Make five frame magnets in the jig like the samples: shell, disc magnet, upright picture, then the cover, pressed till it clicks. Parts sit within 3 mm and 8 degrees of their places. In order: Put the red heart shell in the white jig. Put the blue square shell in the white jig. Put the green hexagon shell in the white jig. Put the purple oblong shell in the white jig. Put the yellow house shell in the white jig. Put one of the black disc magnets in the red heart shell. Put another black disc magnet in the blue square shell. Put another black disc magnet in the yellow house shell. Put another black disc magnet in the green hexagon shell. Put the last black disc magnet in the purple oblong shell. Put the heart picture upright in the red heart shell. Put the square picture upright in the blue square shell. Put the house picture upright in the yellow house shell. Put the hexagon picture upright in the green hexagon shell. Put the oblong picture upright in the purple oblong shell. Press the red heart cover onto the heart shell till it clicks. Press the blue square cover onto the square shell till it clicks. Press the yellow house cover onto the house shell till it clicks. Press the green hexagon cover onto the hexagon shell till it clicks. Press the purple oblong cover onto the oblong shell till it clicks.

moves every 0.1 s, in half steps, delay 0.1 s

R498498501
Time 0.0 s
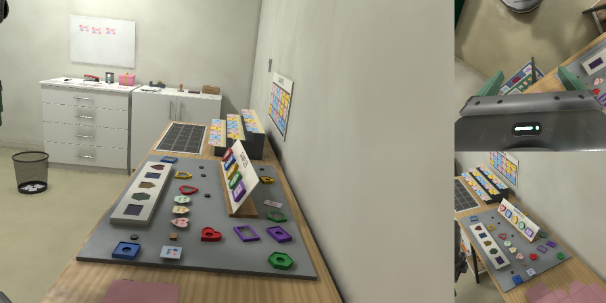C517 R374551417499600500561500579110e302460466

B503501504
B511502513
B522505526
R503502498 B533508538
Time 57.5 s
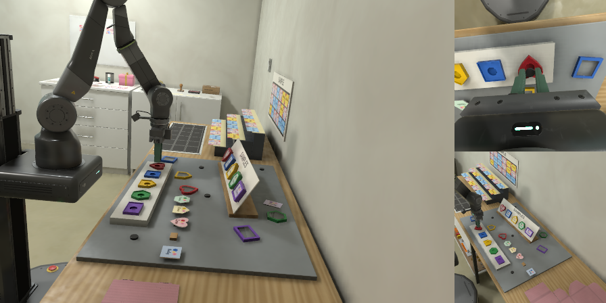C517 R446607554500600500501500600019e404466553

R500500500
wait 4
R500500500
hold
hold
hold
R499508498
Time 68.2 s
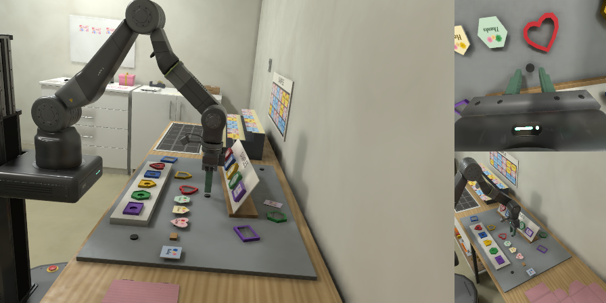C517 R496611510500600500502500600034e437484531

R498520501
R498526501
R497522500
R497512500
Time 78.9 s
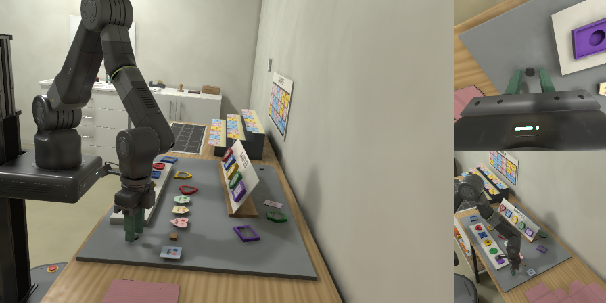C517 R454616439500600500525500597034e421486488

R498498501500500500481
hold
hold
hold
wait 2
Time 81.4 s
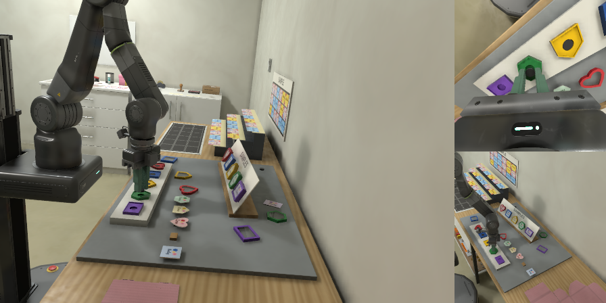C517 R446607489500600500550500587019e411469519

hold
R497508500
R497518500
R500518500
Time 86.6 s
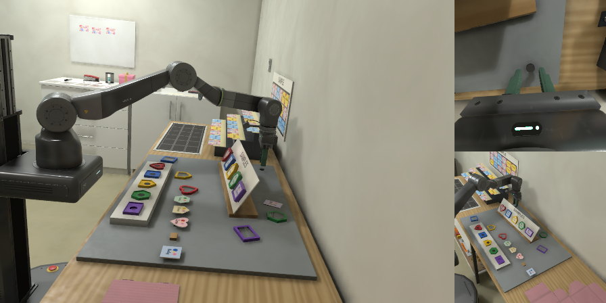C517 R548611588500600500501500600034e460529572

R499512498
R497526500
R497526500
R499514498
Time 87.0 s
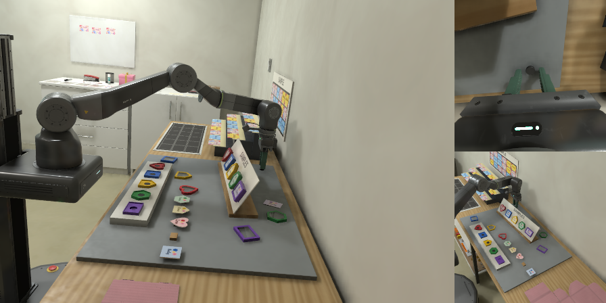C517 R548615588500600500501500600034e461530572

R499506498
hold
hold
R498498497500500500482
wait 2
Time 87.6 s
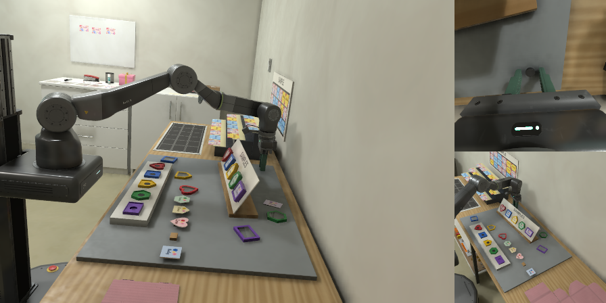C517 R548617588500600500501500600034e461531572

R497498500
hold
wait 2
R499498498500500500495
hold
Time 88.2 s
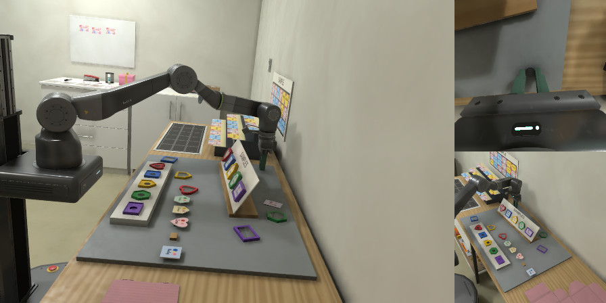C517 R548617588500600500501500600019e461531572

hold
R498484497
R494466492
R479444476
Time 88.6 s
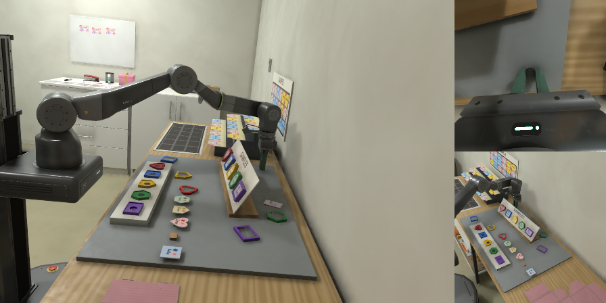C517 R548616588500600499501501600019e461531572

R464428460
R453410445
R447404437
R445402434
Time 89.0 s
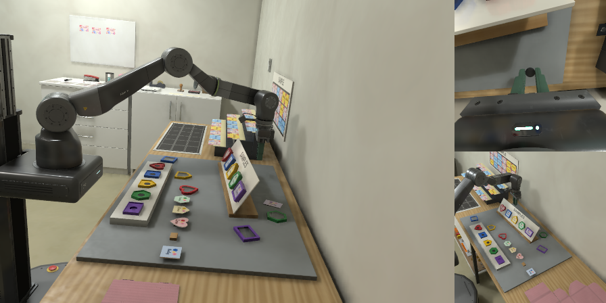C517 R542602581500600500501500600019e455514567

R441408429500500500500
R434432420
R423458410
R419484404
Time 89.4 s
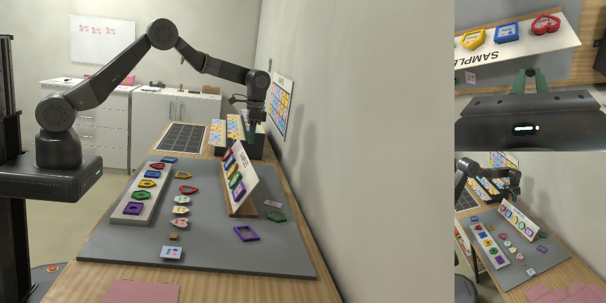C517 R530584566501600500501500600019e442493558

R416498400
R416512400
R417520402
R419526404
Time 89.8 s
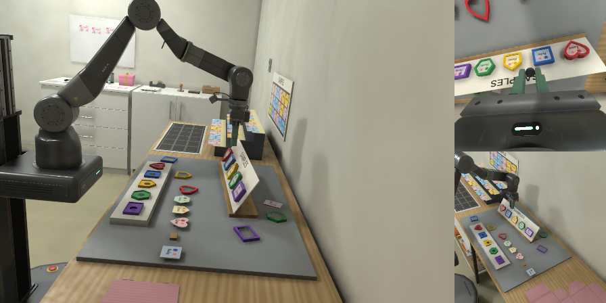C517 R512583545501600500501500600019e430480547

R419528404
R419528404
R419528404
R419526404
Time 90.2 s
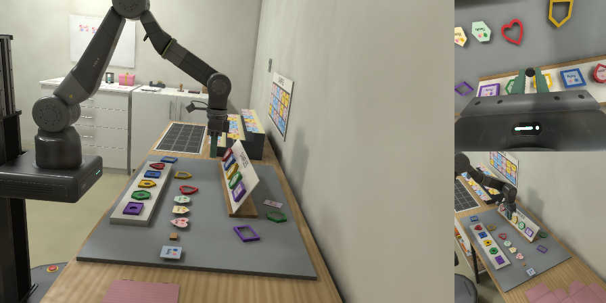C517 R495589524500600500501500600019e423474538

R419526404
R419528404
R420528405
R418528406
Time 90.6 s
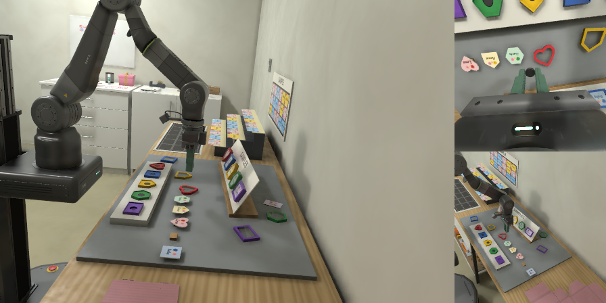C517 R478595503500600501501499600019e417471528

R417528405498498501500
R419528404
R420526405
R427524415
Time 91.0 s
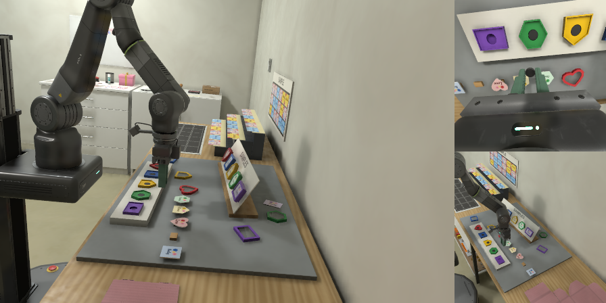C517 R460601483500600501500499600019e414470517

R438522429
R458518452
R477514473
R489508489
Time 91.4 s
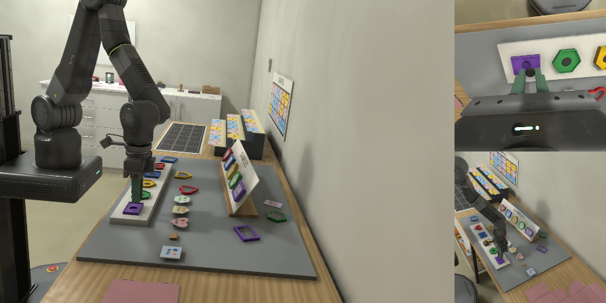C517 R447606468500600501500499600019e412472507

hold
hold
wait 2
R500498503
R501498504
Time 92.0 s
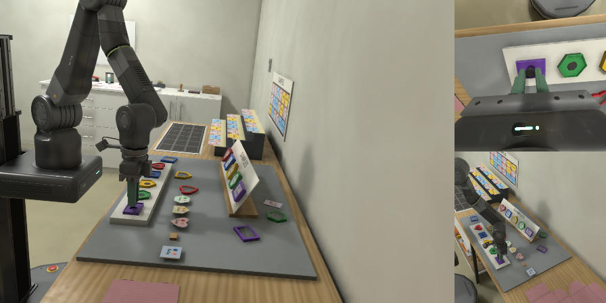C517 R446608466500600500500500600019e413473506

hold
R500500503
hold
hold
R498506504
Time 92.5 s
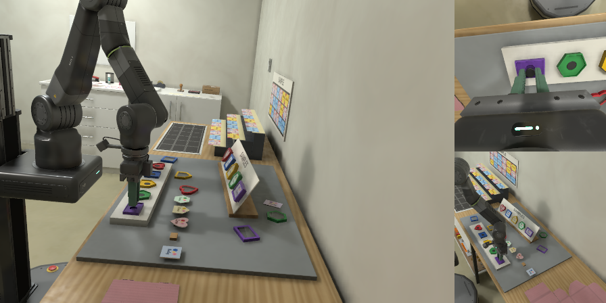C517 R446608466500600500500500600019e413473506

R498514504
R498516501
R498512501499500498510
R498506501499500498504
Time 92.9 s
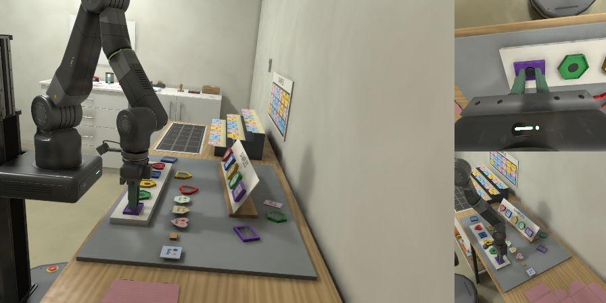C517 R446611467500600500500500600019e414474505

hold
hold
hold
hold
R501486502500502500500
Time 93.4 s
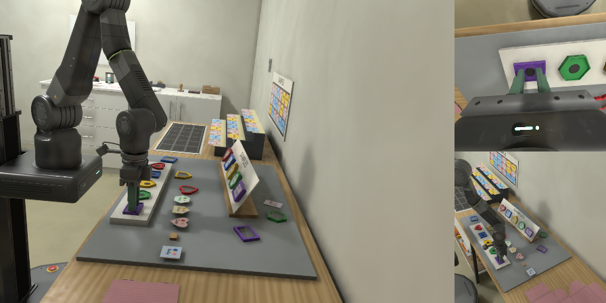C517 R446611467500600500500500600023e415474505

R507474500500506500540
R538472494500520500500
R571480488500536500500
R601492483500550500500
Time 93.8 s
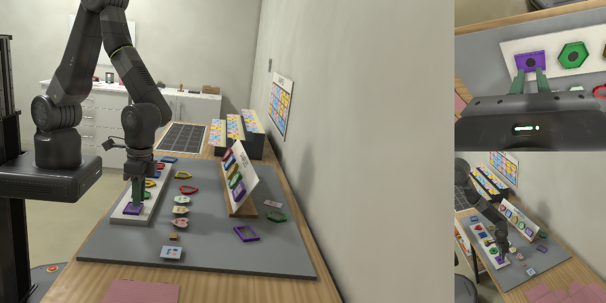C517 R452607465500600500511500599023e414473506

R611502480500556500500
R604510481500554500500
R586514484502546499500
R558514491502532499500
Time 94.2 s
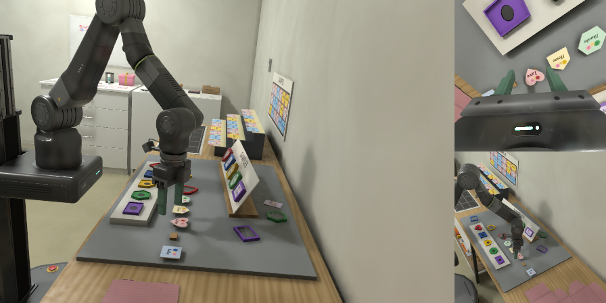C517 R474608461499600500548501588063e425481505

R532514496499518498500
R510508500
R501500502
R498498501
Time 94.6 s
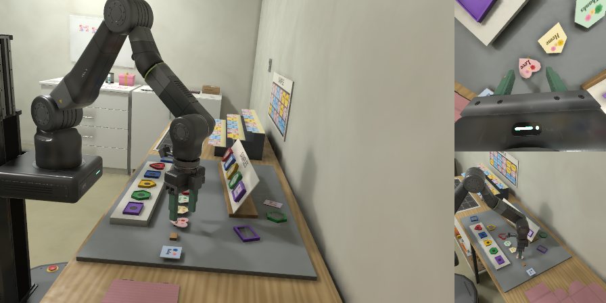C517 R481610460500600500558500582063e431486503

hold
R498502501
R498512501
R498524501
R498524501
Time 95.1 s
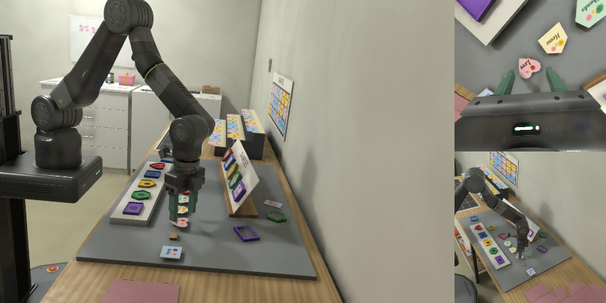C517 R481611460500600500558500582063e432487503

R498516501500502500500
hold
hold
R498498501500500500482
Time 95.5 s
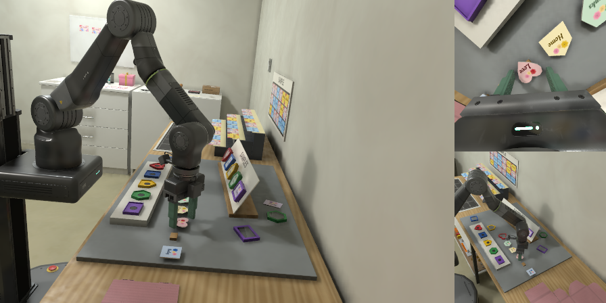C517 R481616460500600500558500581063e434489502

hold
hold
hold
hold
hold
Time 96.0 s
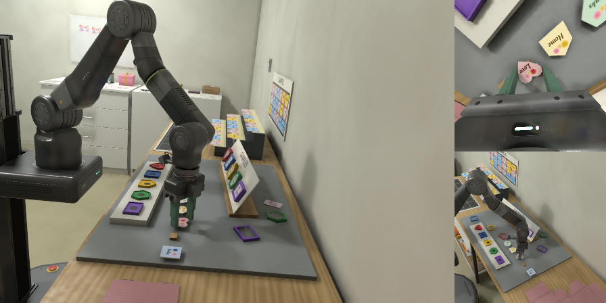C517 R481616460500600500558500581048e434489502

hold
R498498501500500500496
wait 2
R496486505
R495472514
R484468542
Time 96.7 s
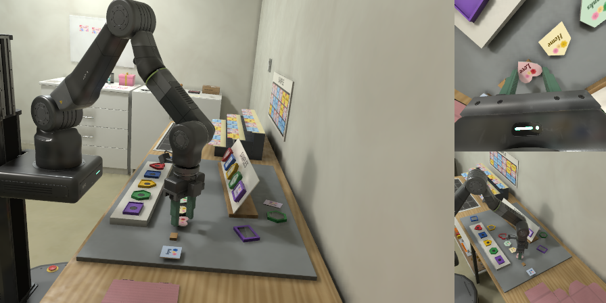C517 R481614460500600500558500581048e433488502

R475472572
R466476597
R461476608
R459478614
